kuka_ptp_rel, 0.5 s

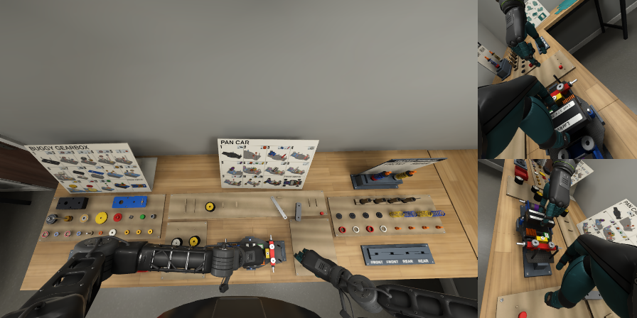R joints -40 88 -50 132 -61 -22 87, 83 -258 110, 0 0 -100, 57 82 0, 29, tips 15 17 124, 15 77 126, 6 43 74, -10 40 66. L joints 19 32 -97 118 11 -47 7, 99 -53 81, 0 1 -100, -2 100 1, 27, tips 15 -17 124, 15 -73 125, 6 -45 63, -10 -43 56. Torso joints 656. Base. Head 0 69. Camera 216 0 886, 36 0 -93, 0 -100 0

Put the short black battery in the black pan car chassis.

R: GRIP(28.9)
L: PTP_REL {A1 -0.13, A2 -0.60, A3 -0.58, A4 -2.77, A5 -0.18, A6 2.24, A7 -1.10}
L: GRIP(11.3)
